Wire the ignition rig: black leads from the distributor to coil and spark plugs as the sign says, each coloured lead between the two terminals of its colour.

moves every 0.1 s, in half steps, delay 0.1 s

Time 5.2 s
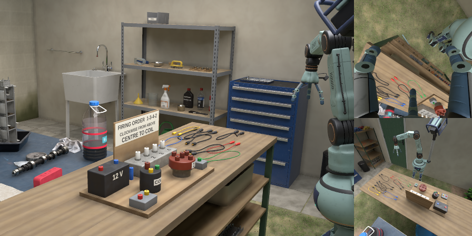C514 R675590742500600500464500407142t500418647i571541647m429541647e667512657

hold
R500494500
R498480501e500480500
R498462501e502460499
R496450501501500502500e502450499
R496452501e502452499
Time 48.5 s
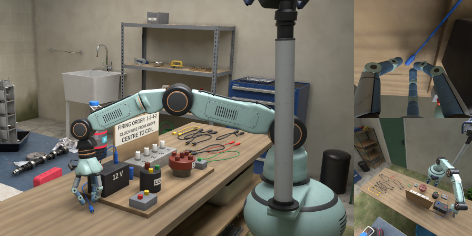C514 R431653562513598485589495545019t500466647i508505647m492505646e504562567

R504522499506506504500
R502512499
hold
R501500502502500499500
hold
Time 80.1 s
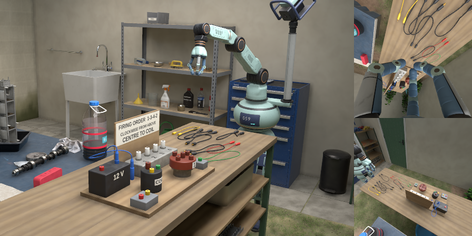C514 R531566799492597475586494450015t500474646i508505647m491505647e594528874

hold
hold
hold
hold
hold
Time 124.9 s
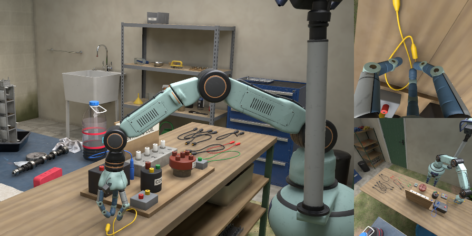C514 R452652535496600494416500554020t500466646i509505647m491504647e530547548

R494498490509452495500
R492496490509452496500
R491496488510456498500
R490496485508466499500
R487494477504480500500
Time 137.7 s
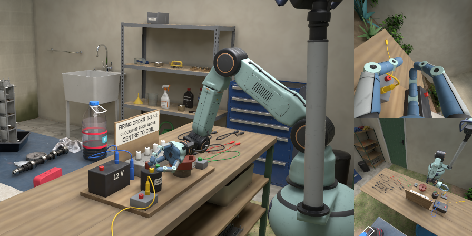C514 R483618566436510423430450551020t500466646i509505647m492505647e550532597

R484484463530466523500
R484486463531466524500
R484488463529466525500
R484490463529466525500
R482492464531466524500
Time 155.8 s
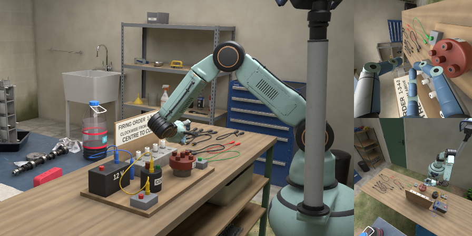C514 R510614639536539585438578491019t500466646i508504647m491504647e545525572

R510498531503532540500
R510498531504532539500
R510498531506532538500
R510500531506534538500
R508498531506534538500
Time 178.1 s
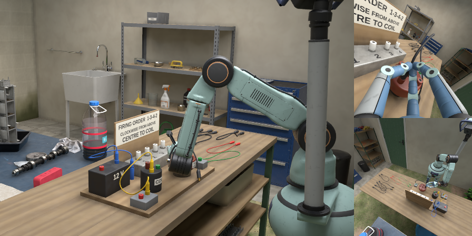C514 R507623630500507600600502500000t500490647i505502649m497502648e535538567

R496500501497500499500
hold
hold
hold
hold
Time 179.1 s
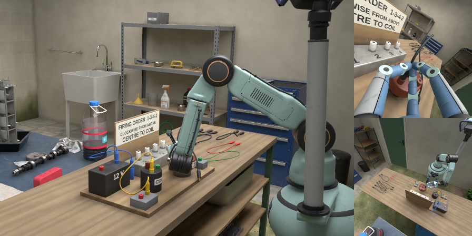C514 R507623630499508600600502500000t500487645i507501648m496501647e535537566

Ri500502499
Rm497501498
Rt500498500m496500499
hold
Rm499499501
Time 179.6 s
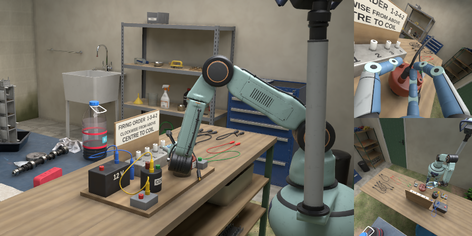C514 R507624630500508600600501500020t500466647i508505647m491506646e535537566

Rm501497502
Rm502496502
Rm503495501
R501500497m503495500
R505494474499492496500m503496498
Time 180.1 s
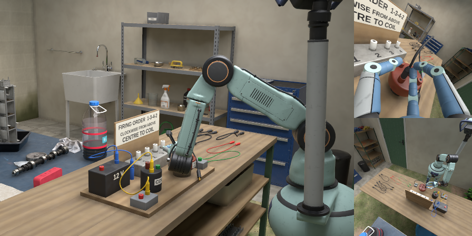C514 R507624630500508600600501500019t500466647i508505647m492504648e535537566

R511488451497488493500m501497496
R524478450497498499500m499501498
R532472466495512508500m498503500
R528476489493528520500m498504501
R519482505491538527500
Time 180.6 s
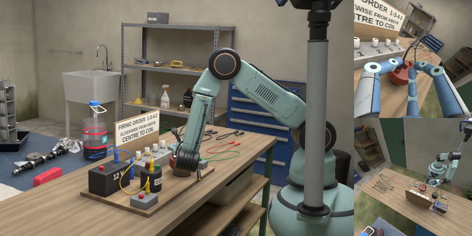C514 R512619620501512599600504499019t500466647i509505647m493503646e539530560

R515486511492542529500
R515488511492540529500
R515490511492540529500
R513490512491540531500
R513490512490540530500
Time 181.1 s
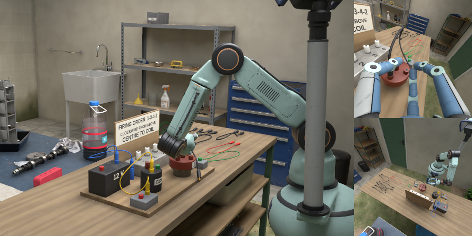C514 R518616622533525591587529461020t500466647i509505647m492505646e542527563

R513492512492542529500
R513494512492542529500
R513494512489540528500
R513492512489542528500
R513494512489542528500
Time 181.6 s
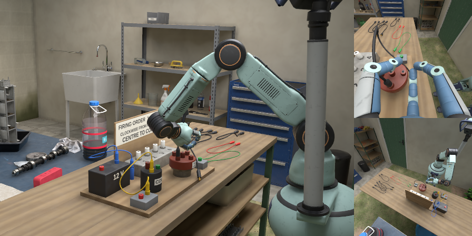C514 R522614625555545570555544429020t500466647i509505647m492505646e546524570

R513496512490542525500
R513496512490542525500
R513496512489542526500
R515496511488544524500
R515498511490544523500
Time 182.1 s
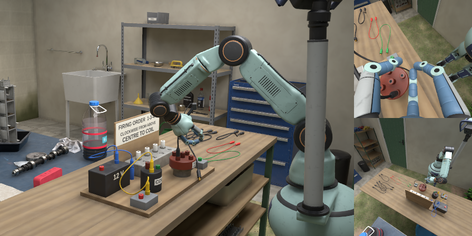C514 R526613627564566540510544411020t500466647i509505647m492505646e551521578

R514500514490544523500
R514500514489544521500
R516500513488544520500
R515502511486546520500
R515504511486546518500
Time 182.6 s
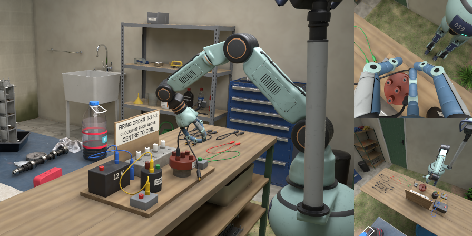C514 R530614629559581506464533413020t500466647i509505647m492505646e557519587

R515506511486546518500
R515508511485546517500
R515506511486546514500
R515508511484548515500
R514510509484548513500
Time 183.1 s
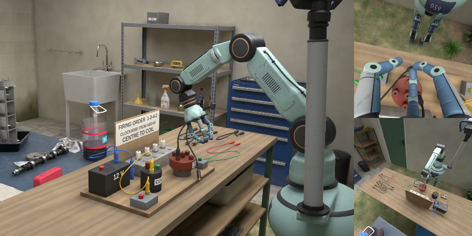C514 R534616631540587472425513435020t500466647i509505647m492505646e564519597

R514512509484546513500
R514512509481546512500
R514512509480546510500
R514512508480546510500
R513514506480546510500
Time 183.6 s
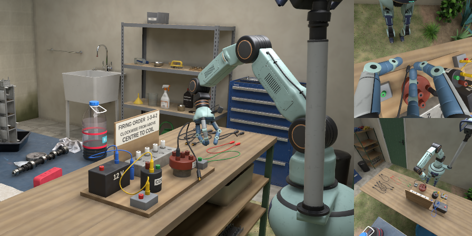C514 R537619633512583446404496473020t500466647i509505647m492505646e571521607

R513514506479546508500
R513514506479544506500
R511514506477544507500
R511516506477546507500
R512516504476546505500
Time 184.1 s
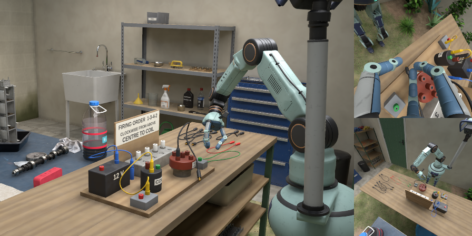C514 R539622634479570432402487517020t500466647i509505647m492505646e579523616

R512514504474544506500
R512516504474544506500
R510516503474544504500
R510516503473542502500
R510516503473542502500
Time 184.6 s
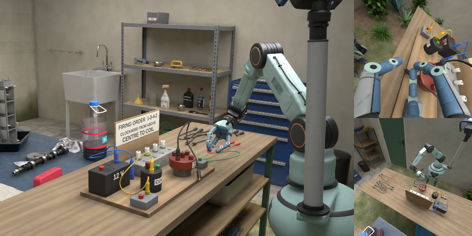C514 R541626635447551433419493559020t500466647i509505647m492505646e588527623

R510516503473542502500
R509518501471542503500
R509518501470544501500
R509518501472542500500
R509518501472540500500
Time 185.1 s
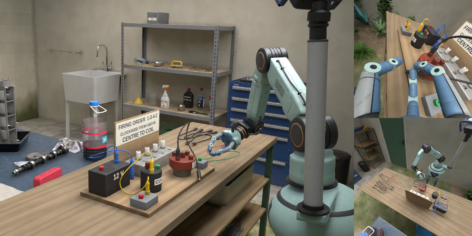C514 R542630636421534448449512585020t500466647i509505647m492505646e595532629

R509518501470542499500
R508520499469542497500
R506520500470540499500
R507520502471540498500
R507522502471542496500
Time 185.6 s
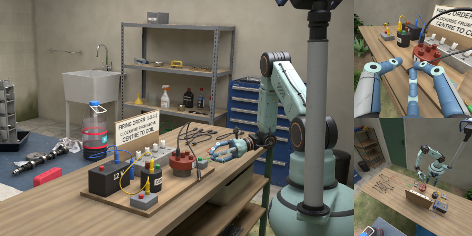C514 R544635637406523474484538591020t500466647i509505647m492505646e600536633

R504524500470542494500
R503528501470540494500
R499528503474534493500
R493528503478528493500
R481528501
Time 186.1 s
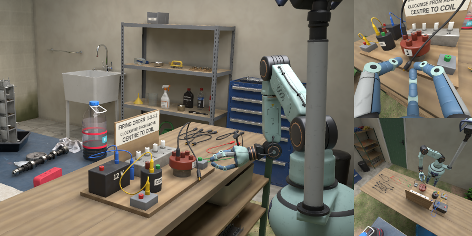C514 R545642639403525503518561577020t500466647i509505647m492505646e600540636

R473526502497500499500
R479516502
hold
R500500500
hold
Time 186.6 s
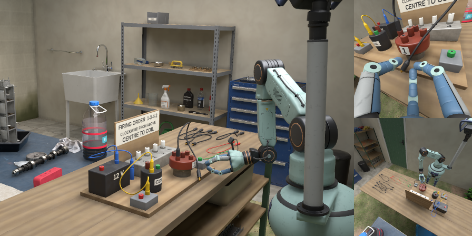C514 R540647639403526504520564574020t500466647i509505647m492505646e595545637

hold
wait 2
R482504503500498500500
R464508506499498498500
R464508506
R474506504499500498500
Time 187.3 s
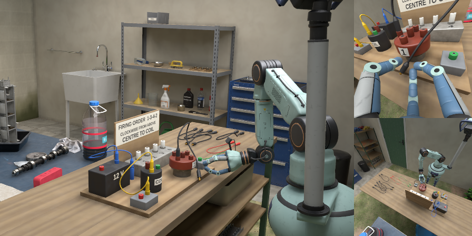C514 R537648640404526503520564574020t500466647i509505647m492505646e592545636

R487504501
hold
hold
hold
R496500501
R494500500
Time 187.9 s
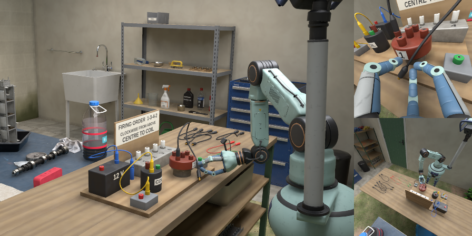C514 R533649640404527503521564574020t500466647i509505647m492505646e589545635

R492502501
R492502501
R494502500
R494502500
hold
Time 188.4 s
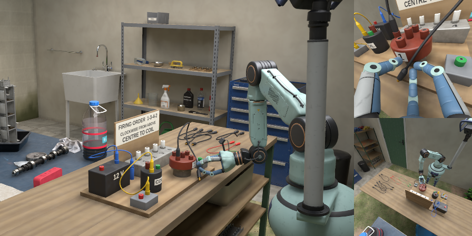C514 R531649641404527503521564574020t500466647i509505647m492505646e587546635

hold
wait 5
R498500501t500506500i496497500m504498500
R496500500
Rt500506500i496497500m504497500
Rt500506500
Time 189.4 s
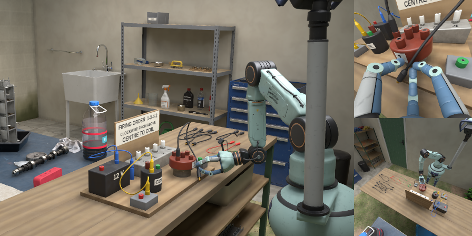C514 R530649641404527503520564574013t500471647i507503647m493504647e586546635

Rt500506500
Rt500506500
Rt500506500
Rt500506500
Rt500506500i493498499m506498499
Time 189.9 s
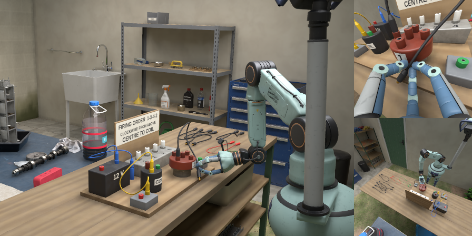C514 R530649641404527503521564574006t500480647i507502648m494502648e586546635

Rt500506500
Rt500507499
Rt500508498
Rt500511495i486492491m513493492
Rt500524486i469482474m530483475
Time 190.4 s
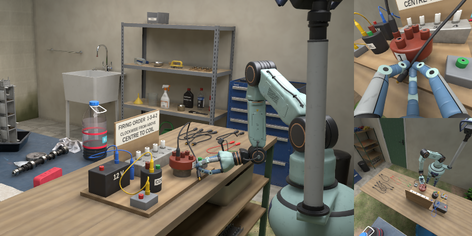C514 R530649641404527503520564574003t500484648i506503650m495503649e586546635

Rt500536475i458476454m541476455
Rt500536473i456476450m542476452
Rt500531479i461479461m537479463
Rt500529481i462480463m536481465
Rt500530480m536480464
R500484500501500502500i461479461m537480463
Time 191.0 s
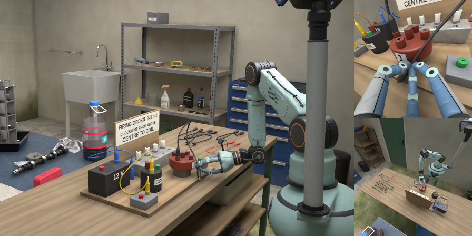C514 R530649641404527503521564574000t500486647i506501649m496501648e586546635

R501456502505500502500t500531479i460479460m538479462
R504430511511502502500t500532479i460479459m538479461
R512410525518506502500t500532478i459478458m539479460
R518406540525508503500t500533477i459478456m539478458
R518408551529508504500i458478455m540478457
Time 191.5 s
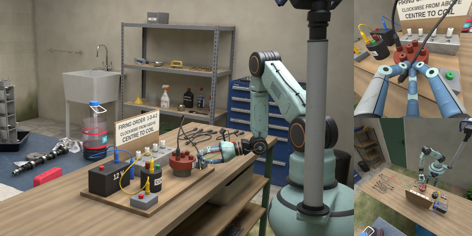C514 R531635643404525508521558579000t500486647i506501649m496501648e589533629

R502418561531506503500t500534476i458477454m540478456
R481424572536502503500t500537473i455476448m542477450
R457438572536498505500t500537472i455476447m543477449
R439452569537494507500
R423460562535490508500
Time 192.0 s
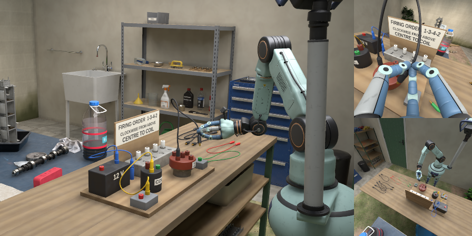C514 R529613660403518517523532592000t500486647i506502649m496501648e593521619

R413468551533490507500
R402476536531488507500
R395482522527486509500
R393492507523486508500
R393498496520486507500
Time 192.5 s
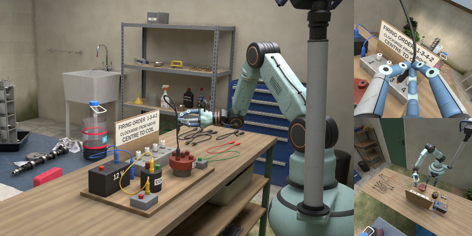C514 R504604673401507510510503599000t500486647i506501649m496501648e583528621

R404514490517488506500
R425534490510492505500
R451546495503494501500
R480548497497498499500
R497534497
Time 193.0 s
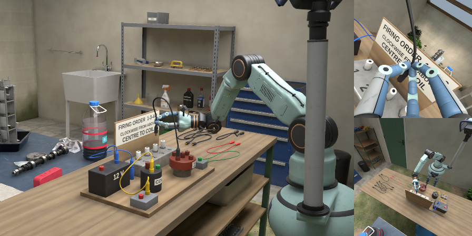C514 R482609671400502500500491600000t500486647i506501649m496501648e570540624

R501514497497500499500
hold
hold
hold
hold
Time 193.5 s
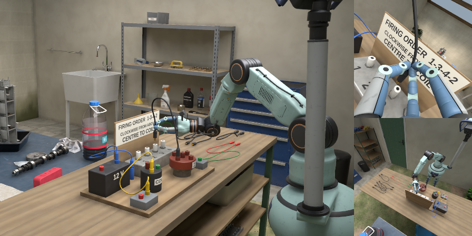C514 R481613671400503500500493600000t500486647i506501649m496501648e569543625

hold
hold
R504510509502500499500
R505520518503500501500
R503522514
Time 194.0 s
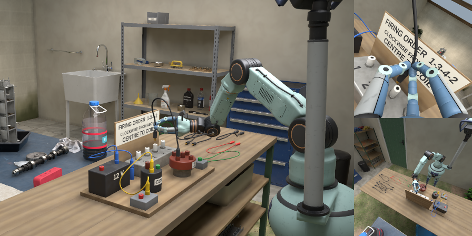C514 R482614672400503500500492600000t500486647i506501649m496501648e570544625

R502518506503500501500
hold
hold
R500500500
hold
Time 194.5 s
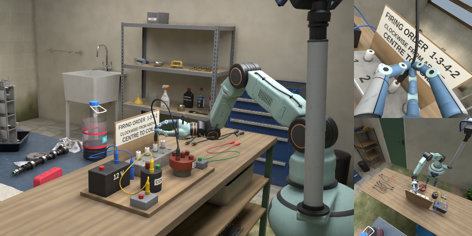C514 R482618674400502500500491600000t500486647i506501649m496501648e569548627

hold
R498502501
R496508501498500501500
R498510501
R500510500
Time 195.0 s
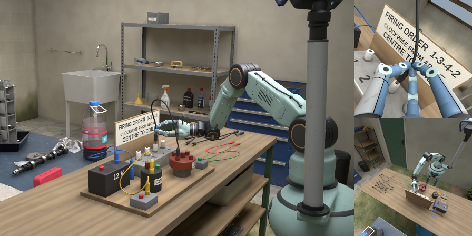C514 R482619674400502500500491600000t500486647i506501649m496501648e569549628

R500510500
R500512500
hold
hold
hold
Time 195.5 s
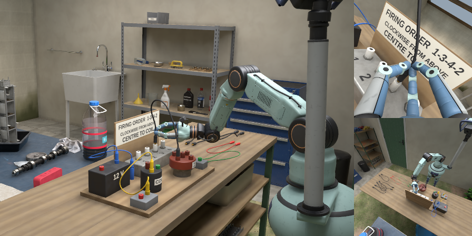C514 R482620674400502500500491600000t500486647i506502649m496501648e569550628

R500498500
R499490498
R499482498
R499478498
R500480496
R500486494
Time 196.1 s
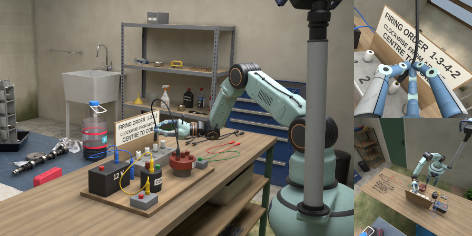C514 R482617674400502500500492600000t500486647i506501649m496501648e569547627

hold
hold
hold
hold
hold
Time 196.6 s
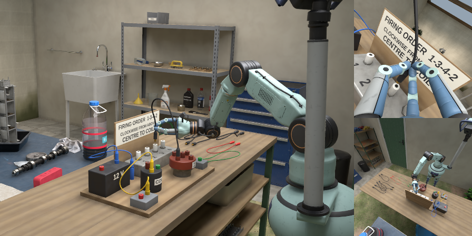C514 R482615673400502500500492600000t500486647i506501649m496501648e569546626

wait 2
R500508504
R498514507
R500516506502502499500
R501512502
R500506500
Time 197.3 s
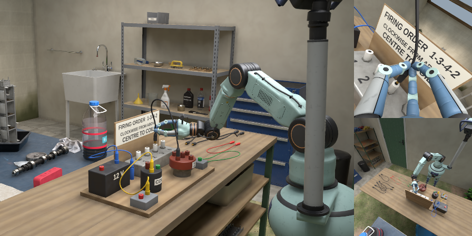C514 R482618674400502501500491600000t500486647i506501649m496501648e569548627

hold
hold
hold
R500504500500498500500
R497508499
R497510499501498502500
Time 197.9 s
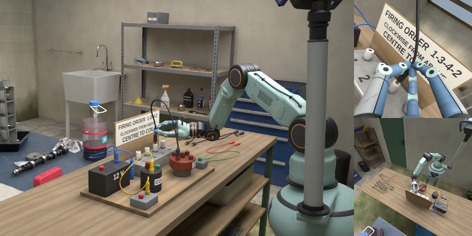C514 R482619674400502500500491600000t500486647i506501649m496501648e569549628

R498510501
R500514500
R502514499
R500512500
hold
